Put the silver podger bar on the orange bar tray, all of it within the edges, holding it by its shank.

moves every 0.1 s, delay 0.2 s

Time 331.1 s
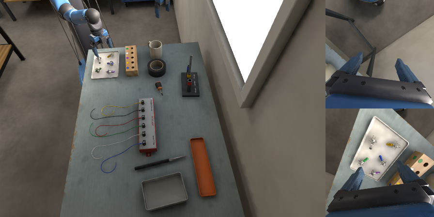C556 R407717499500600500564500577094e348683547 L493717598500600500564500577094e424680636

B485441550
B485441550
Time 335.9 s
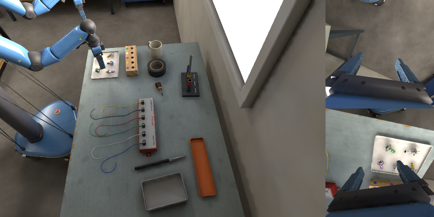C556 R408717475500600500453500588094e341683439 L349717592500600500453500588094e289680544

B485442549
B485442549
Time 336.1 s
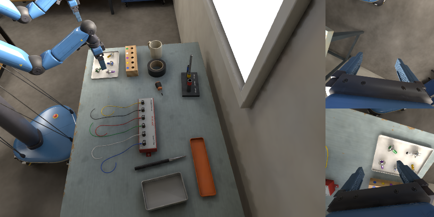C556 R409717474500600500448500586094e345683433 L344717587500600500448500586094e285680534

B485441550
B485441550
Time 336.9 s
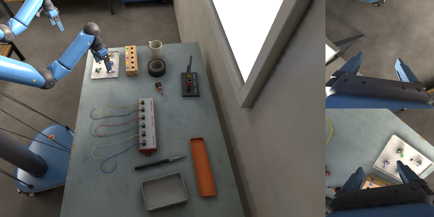C556 R414717469500600500425500566094e365683411 L318717558500600500425500566094e278680489

B486445546
B486447545
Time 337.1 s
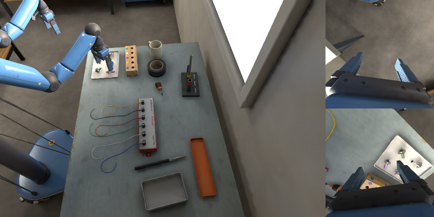C556 R415717468500600500420500560094e371683407 L313717549500600500420500560094e278680478

B486449544
B487451542
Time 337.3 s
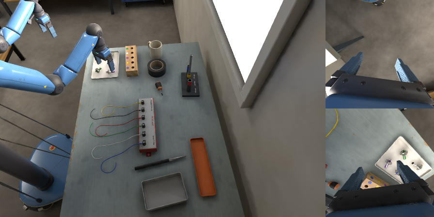C556 R417717467500600500415500553094e377683403 L308717539500600500415500553094e279680468

B488452540
B488455538
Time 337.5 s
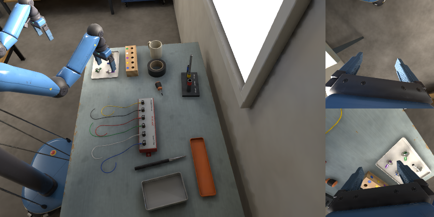C556 R418717467500600500413500549094e383683400 L306717533500600500413500549094e281680458

B489458536
B489460534
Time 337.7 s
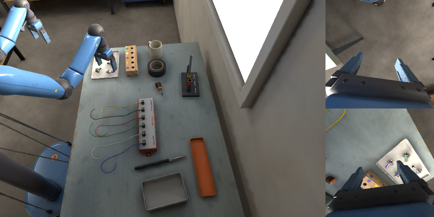C556 R420717467500600500410500543094e388683398 L303717526500600500410500543094e283680450

B490462532
B491466529
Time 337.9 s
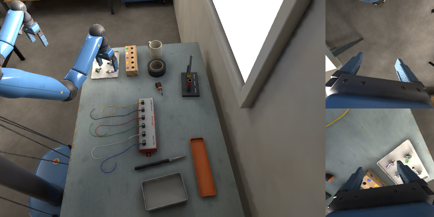C556 R421717466500600500407500537094e393683396 L301717517500600500407500537094e285680442

B492469526
B492472524
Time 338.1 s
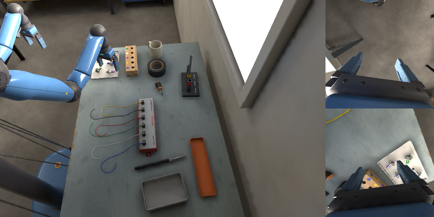C556 R422717466500600500406500534094e397683394 L300717513500600500406500534094e288680436

B493476521
B494479518
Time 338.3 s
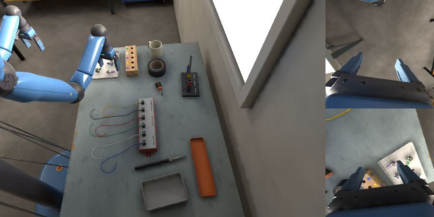C556 R423717466500600500405500530094e401683393 L300717508500600500405500530094e290680431

B495482515
B496486512
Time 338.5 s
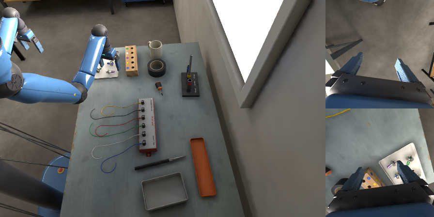C556 R424717466500600500404500527094e404683393 L299717504500600500404500527094e292680427

B497490509
B498493506
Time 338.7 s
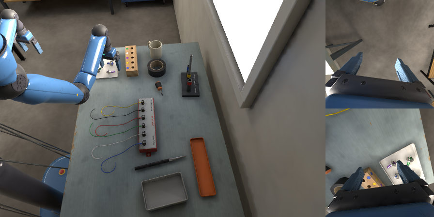C556 R424717466500600500403500525094e405683392 L299717501500600500403500525094e293680424

hold
hold
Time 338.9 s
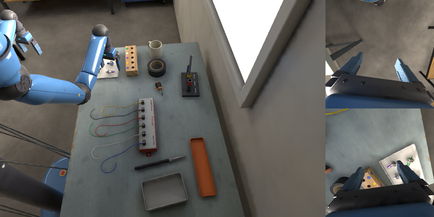C556 R425717466500600500403500524094e406683392 L299717500500600500403500524094e293680423

R512498496504501498500
R526495492508502496500
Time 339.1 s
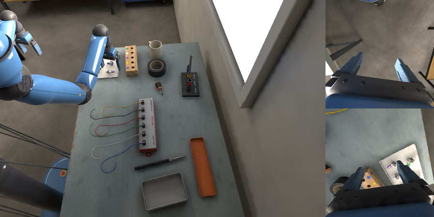C556 R425717466500600500403500524094e406683392 L299717500500600500403500524094e293680423

R539493488511503495500
R548492486514503494500
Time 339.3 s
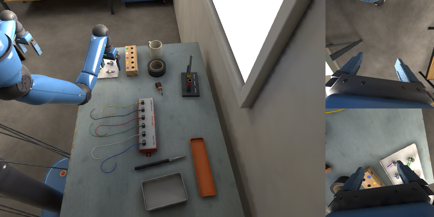C556 R430716464503600506403501525094e408685389 L298717500500600500403500524094e293680423

R552492484515503492500
R552492485516503492500
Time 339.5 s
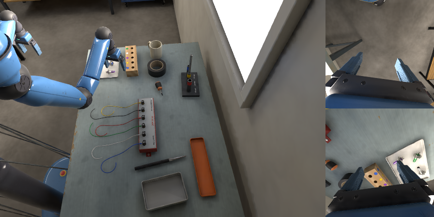C556 R440714462507598516404502528094e410687383 L298717500500600500403500524094e293680423

R551491486517504492500
R551491487517504491500
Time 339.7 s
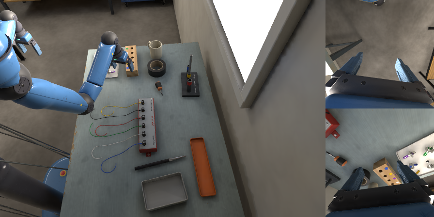C556 R452713458513595528405504530094e411690377 L299717500500600500403500524094e293680423

R550492488517504491500
R549492488517504492500
